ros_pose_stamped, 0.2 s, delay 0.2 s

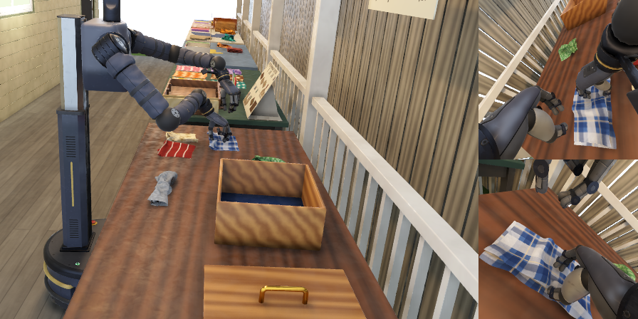R 520 16 15, -1 0 -100, 100 5 -1, 38, tips 15 20 125, 24 74 125, 6 73 125, -10 40 66, -21 39 60. L 565 121 133, 0 0 -100, -61 79 0, 23, tips 15 -28 124, 24 -66 126, 7 -66 125, -10 -40 66, -21 -39 60. Base. Camera 325 -2143 686, 13 93 -33, 99 -11 8
right_pose: {position: {x: 0.5198, y: 0.0156, z: 0.0154}, orientation: {x: -0.690, y: -0.724, z: 0.001, w: 0.004}}
right_gripper: {position: 0.0383}
right_thumb: {thumb_x: 0.0147, thumb_y: 0.0200, thumb_z: 0.1248}
right_index: {index_x: 0.0237, index_y: 0.0735, index_z: 0.1255}
right_middle: {middle_x: 0.0061, middle_y: 0.0731, middle_z: 0.1252}
right_ring: {ring_x: -0.0098, ring_y: 0.0401, ring_z: 0.0662}
right_little: {little_x: -0.0214, little_y: 0.0391, little_z: 0.0597}
left_pose: {position: {x: 0.5646, y: 0.1206, z: 0.1326}, orientation: {x: 0.325, y: -0.946, z: 0.002, w: 0.000}}
left_gripper: {position: 0.0230}
left_thumb: {thumb_x: 0.0151, thumb_y: -0.0276, thumb_z: 0.1242}
left_index: {index_x: 0.0236, index_y: -0.0657, index_z: 0.1255}
left_middle: {middle_x: 0.0067, middle_y: -0.0655, middle_z: 0.1252}
left_ring: {ring_x: -0.0100, ring_y: -0.0402, ring_z: 0.0657}
left_little: {little_x: -0.0212, little_y: -0.0389, little_z: 0.0595}
base: {forward: 0.0000, left: 0.0000, turn_left: 0.000}

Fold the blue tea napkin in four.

right_pose: {position: {x: 0.5130, y: 0.0146, z: 0.0119}, orientation: {x: -0.690, y: -0.724, z: 0.002, w: 0.004}}
right_gripper: {position: 0.0830}
right_thumb: {thumb_x: 0.0152, thumb_y: 0.0024, thumb_z: 0.1238}
right_index: {index_x: 0.0240, index_y: 0.0984, index_z: 0.1240}
right_middle: {middle_x: 0.0061, middle_y: 0.0996, middle_z: 0.1240}
right_ring: {ring_x: -0.0099, ring_y: 0.0401, ring_z: 0.0663}
right_little: {little_x: -0.0208, little_y: 0.0393, little_z: 0.0591}
left_pose: {position: {x: 0.5650, y: 0.1206, z: 0.1325}, orientation: {x: 0.325, y: -0.946, z: 0.002, w: 0.000}}
left_thumb: {thumb_x: 0.0151, thumb_y: -0.0275, thumb_z: 0.1246}
left_index: {index_x: 0.0235, index_y: -0.0663, index_z: 0.1256}
left_middle: {middle_x: 0.0066, middle_y: -0.0661, middle_z: 0.1248}
left_ring: {ring_x: -0.0100, ring_y: -0.0401, ring_z: 0.0657}
left_little: {little_x: -0.0210, little_y: -0.0388, little_z: 0.0590}
base: {forward: -0.0001, left: 0.0000, turn_left: 0.001}
